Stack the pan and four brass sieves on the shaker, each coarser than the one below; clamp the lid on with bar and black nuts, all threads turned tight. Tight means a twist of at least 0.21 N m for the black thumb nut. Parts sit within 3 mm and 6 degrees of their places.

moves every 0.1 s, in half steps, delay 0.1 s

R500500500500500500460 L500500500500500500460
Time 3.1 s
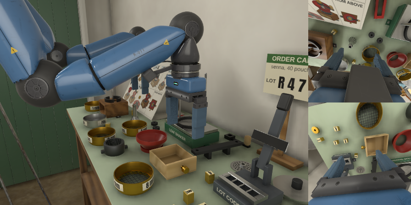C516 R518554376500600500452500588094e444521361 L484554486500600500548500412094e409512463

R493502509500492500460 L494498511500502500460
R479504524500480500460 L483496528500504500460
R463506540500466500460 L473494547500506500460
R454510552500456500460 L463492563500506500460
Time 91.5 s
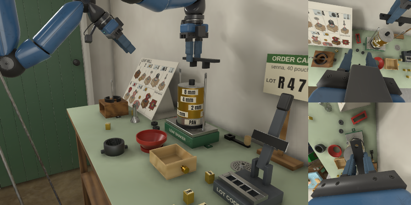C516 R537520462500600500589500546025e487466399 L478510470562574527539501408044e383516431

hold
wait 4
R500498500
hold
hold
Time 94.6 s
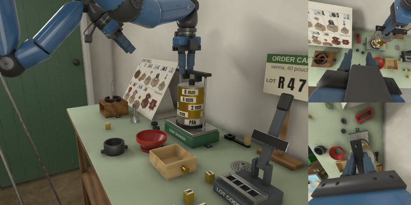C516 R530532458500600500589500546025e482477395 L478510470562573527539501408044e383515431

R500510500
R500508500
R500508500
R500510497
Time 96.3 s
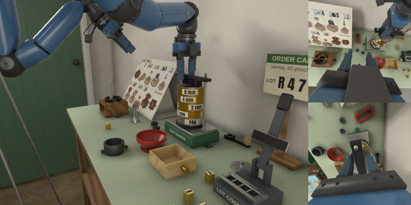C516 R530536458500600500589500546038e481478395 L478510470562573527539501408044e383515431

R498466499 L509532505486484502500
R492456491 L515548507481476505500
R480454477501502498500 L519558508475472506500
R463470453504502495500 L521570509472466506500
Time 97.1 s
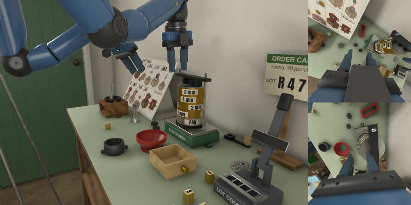C516 R519529442505600504590494544038e469499378 L486535474544587524575479437044e393515434

R463570427 L524580511474456513500
R465570429496504505500 L523578510476458514500
R463570427496504505500 L523578510478458515500
R463568430498504503500 L522576507478458515500
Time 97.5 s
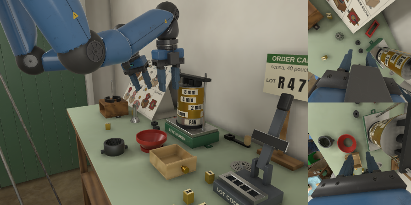C516 R511544426503600502591497541038e459508364 L491553476527594518593479470044e404514438

R464568433498504503500 L521574506479458517500
R467560438 L521572506481460518500
R471552446498502503500 L521568506482462516500
R478540460 L518558506484468513500
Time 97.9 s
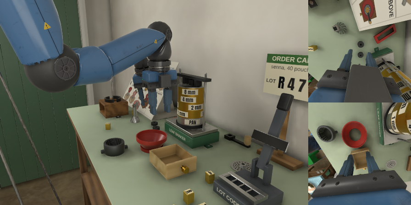C516 R503558412501600501592499539038e450513351 L496570478510599509599489503044e418509444

R485530470497502500500 L513548506487474513500
R491516485 L510536503490480510500
L506526502494486508500
hold
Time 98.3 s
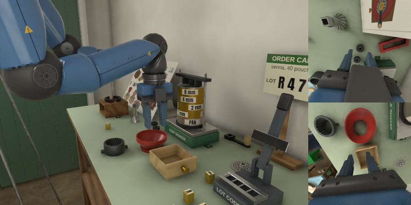C516 R500564407500600499592500538038e447514348 L499580479501600501598499522044e427504449

L500502500
L498500499498500499500
hold
L500498500500500500500
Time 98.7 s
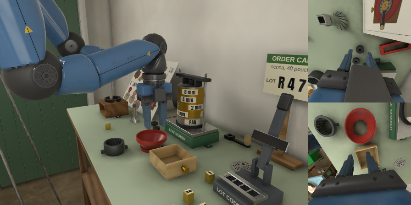C516 R500564407500600499592500538038e447514348 L499581479500600500597500524044e428504449

hold
hold
hold
L500514500
L502528501
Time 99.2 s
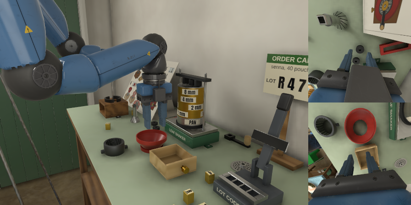C516 R500564407500600499592500538038e447514348 L500581479500600500597500524044e428503449

L502536501
L502538501
L499532502
L500522500
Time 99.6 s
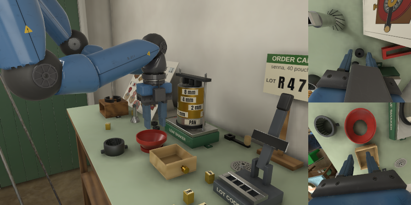C516 R500564407500600499592500538038e447514348 L500589479499600500597501524044e431501451

L500510500
L498502499
hold
L498500499500500500460
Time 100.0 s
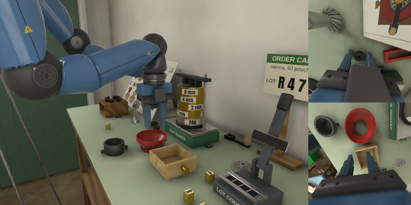C516 R500564407500600499592500538038e447514348 L500591479500600500597500524044e432501451

L500500500500500500460
L500500500500500500460
hold
L500498500500500500460
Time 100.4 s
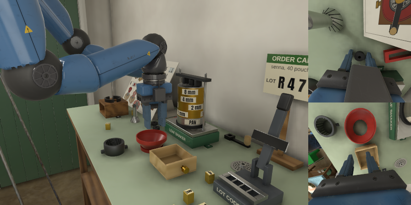C516 R500564407500600499592500538038e447514348 L500591479500600500597500524029e432501451

hold
hold
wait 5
L500484500
L500466500
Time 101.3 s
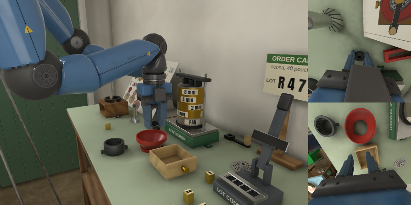C516 R500564407500600499592500538038e447514348 L500591479500600500597500524029e431501451

L498448499
L499434494500498500500
L502422481500488500500
L506412467500478497500
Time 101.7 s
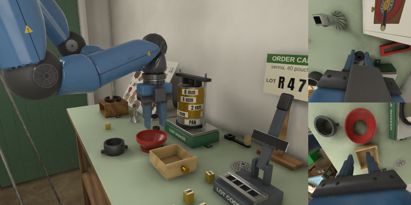C516 R500564407500600499592500538038e447514348 L500578478500600500597500525029e426505448

L510410455500472497500
L512412449500466497500
L518412445500464497500
L522414443498462496500
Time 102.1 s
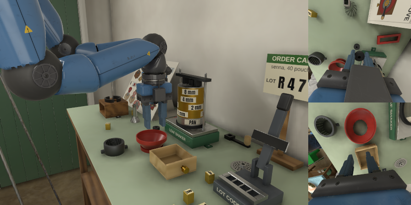C516 R500564407500600499592500538038e447514348 L502559468503600501588497546029e425506443

L529416441498462496500
L534420440500462497500
L543426439500462497500
L550432440500462497500
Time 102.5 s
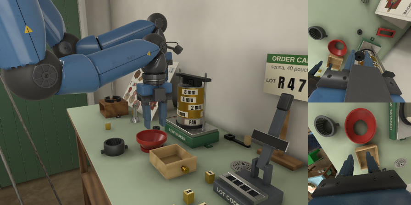C516 R500564407500600499592500538038e447514348 L509541456506600502571495570029e431503440

L558440439498462499500
L564448441497462500500
L572458447498464503500
L574468454496466505500
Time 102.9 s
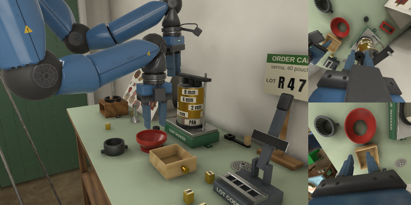C516 R500564407500600499592500538038e447514348 L520529444506600502552495586029e441497436

L567478464496470505500
L557486473496474505500
L542492482498482503500
L528494487499488502500
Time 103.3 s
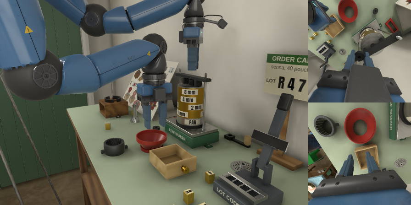C516 R500564407500600499592500538038e447514348 L536524435500600500529500596029e458480433

R498500499 L513496493
L504498498498498499500
hold
R500498500
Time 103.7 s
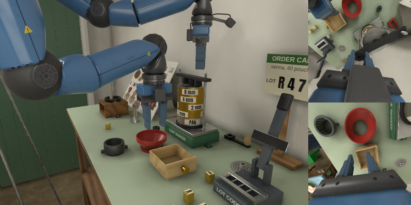C516 R500564407500600499592500538038e447514348 L539524434500600499525500597029e460478433

hold
hold
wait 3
L510502497
L521506496
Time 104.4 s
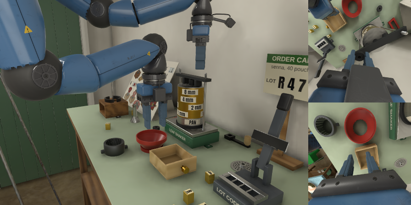C516 R500564407500600499592500538038e447514348 L539524434500600499525501597029e461477433

R500500500 L522508495
L517508495
L507506498
hold
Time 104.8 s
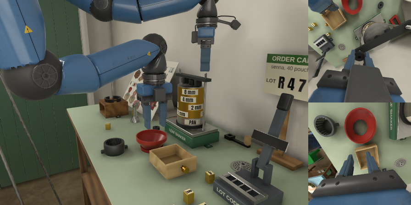C516 R500564407500600499592500538038e447514348 L543526433500600499525501597029e463473433

hold
L500498500
hold
hold
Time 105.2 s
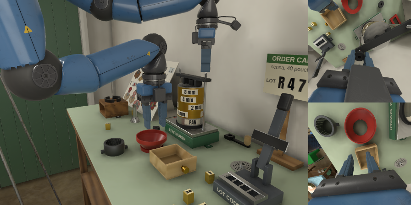C516 R500564407500600499592500538038e447514348 L543526433500600499525501597029e463473433

hold
hold
L499502502
L499504502
L500506500
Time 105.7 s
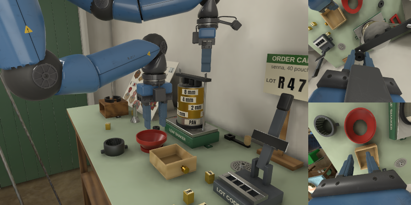C516 R500564407500600499592500538038e447514348 L543526433500600499525501597029e463473433

L500508500
L500508500
L500508500
L500508500
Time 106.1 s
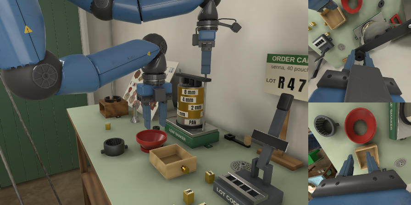C516 R500564407500600499592500538038e447514348 L543528433500600499525501597029e463473433

L500508500
L498510499
L498510499
L500508500
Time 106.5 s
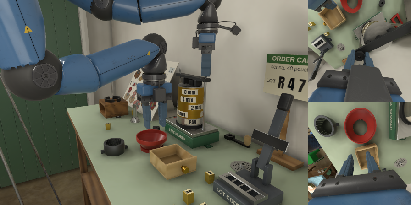C516 R500564407500600499592500538038e447514348 L544530433500600499525501597029e463473433

hold
hold
hold
L500504500500546500500
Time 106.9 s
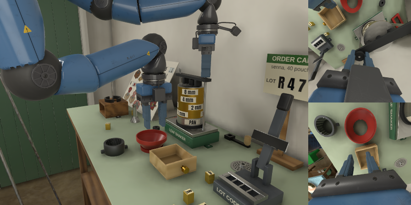C516 R500564407500600499592500538038e447514348 L544530433500600499525501597029e464472433

L500506500500592500500
L500506500500608500500
L500506500500610500500
L500506500500612500500
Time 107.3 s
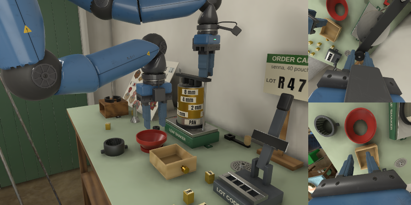C516 R500564407500600499592500538038e447514348 L544530433500600499578500563029e464472433

L498506499500612500500
L498506499500610500500
L498506499500610500500
L497506500500612500500
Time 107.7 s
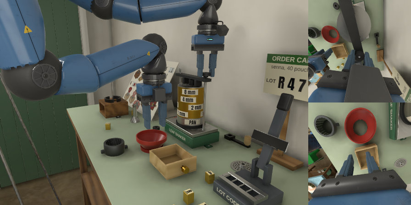C516 R500564407500600499592500538038e447514348 L544530433500600500599500485029e464472432

L497506500500612500500
L497506500500612500500
L498506499500610500500
L498506499500610500500
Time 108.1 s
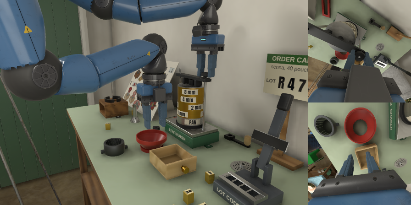C516 R500564407500600499592500538038e447514348 L544530433500600500564501423029e464472432

L497506500500612500500
L497506500500612500500
L497506500499610502500
L497506500499610502500
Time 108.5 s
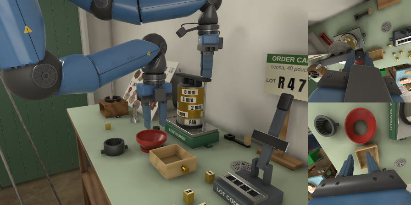C516 R500564407500600499592500538038e447514348 L544530433500600501486501401029e463473432

L499506502500612500500
L499506502500612500500
L499506502500610500500
L499506502500610500500
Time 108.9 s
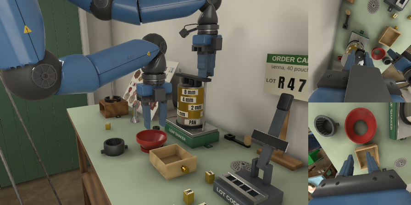C516 R500564407500600499592500538038e447514348 L544530433501600500412501452029e463473432

L499506502500610500500
L499506502500612500500
L499506502500612500500
L499506502500612500500
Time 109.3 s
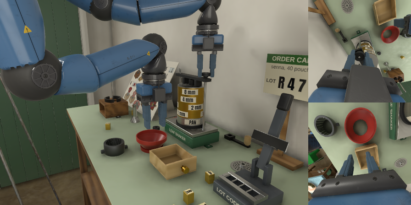C516 R500564407500600499592500538038e447514348 L544530433501600500405501532029e463473433

L499506502500610500500
L499506502500610500500
L499506502500604500500
L500506500500566500500
